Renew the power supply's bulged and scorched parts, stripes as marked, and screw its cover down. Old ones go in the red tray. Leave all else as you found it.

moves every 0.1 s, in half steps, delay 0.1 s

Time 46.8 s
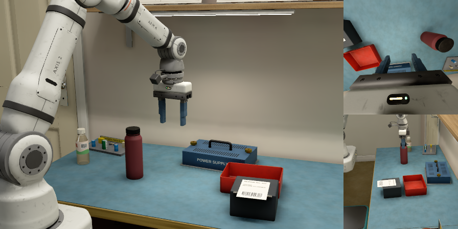C515 R500590567499600501413499549060e448489502

R494500479 B510500501
R492500475 B512500500
R493498471500502500500 B513500500
R493500471 B514501500
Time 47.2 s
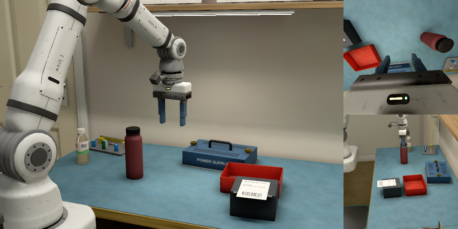C515 R500590567499600501412499548060e447487503

R491500471 B515501500
R489500472 B515501499
R492498473 B513501499
R494498475 B511501499
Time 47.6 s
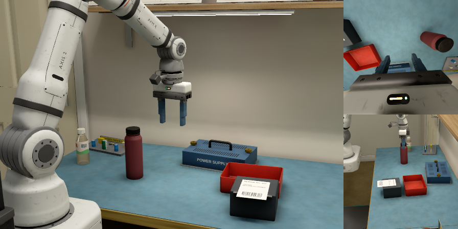C515 R500591567499600501413499549060e447485505

R494500481 B509501500
R496500487 B507501500
B505501500
hold
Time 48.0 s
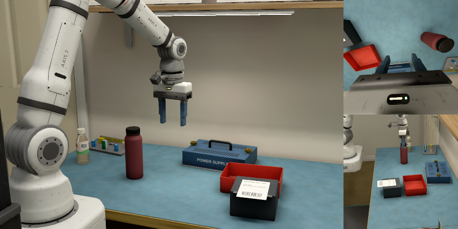C515 R500590566499600501413499549060e447484506

R498500501
hold
hold
hold
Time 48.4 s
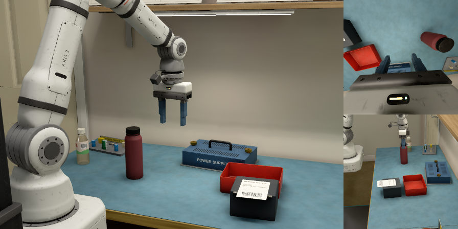C515 R500590567499600501413499549060e447483507

R503502510 B500500500
R504506522500502500500
R508512541
R512518559500504500500
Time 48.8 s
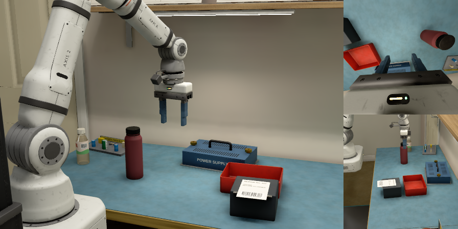C515 R501591570499600501413499549060e448484508

R516522574500506500500
R517524585500506500500
R518526588499506498500
R518526588499506498500
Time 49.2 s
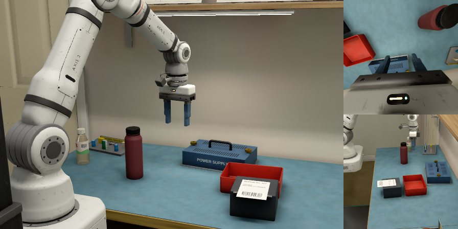C515 R505596587499600500415499553060e454491520

R516522579500506500500
R513518565502504499500
R509514545502504499500
R507508529
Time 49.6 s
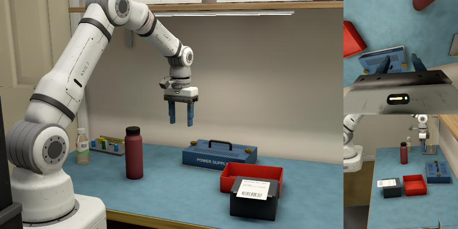C515 R508601603500600500417500556060e460500533

R502502514
hold
hold
hold
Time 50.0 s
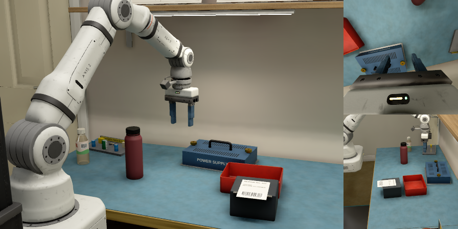C515 R508602605500600500418500557060e461503536

R502502501500508500489
R504504505500520500500
R507508508500538500500
R508510512500554500500
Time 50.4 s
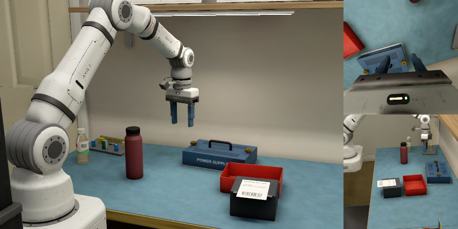C515 R509602606500600500424500565056e461504536

R511512515500568500500
R512516519500580500500
R515516521500586500500
R515516521502588501500
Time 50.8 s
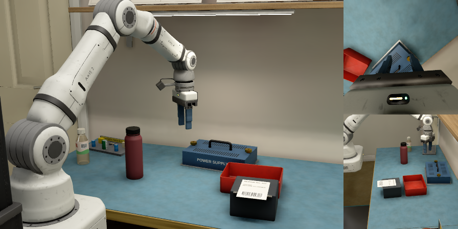C515 R511606610500600499469501595049e463507539

R515516521502590501500
R513518521500590500500
R513518521500588500500
R513516521502588499500
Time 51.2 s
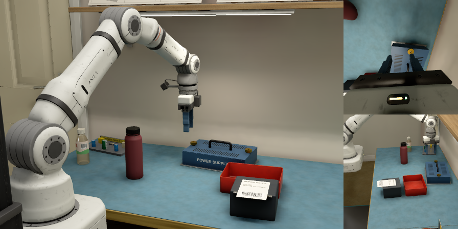C515 R515609615500600499535501594049e466513543

R515516521502590499500
R515516521500590500500
R515518521501588502500
R512516519502584499500
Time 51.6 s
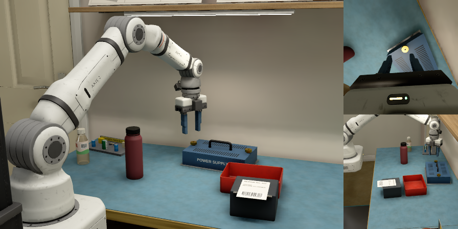C515 R518613619500600499586500551049e469519547

R511514515502574499500
R508510514500562500500
R507508510500544500500
R504504507500528500500
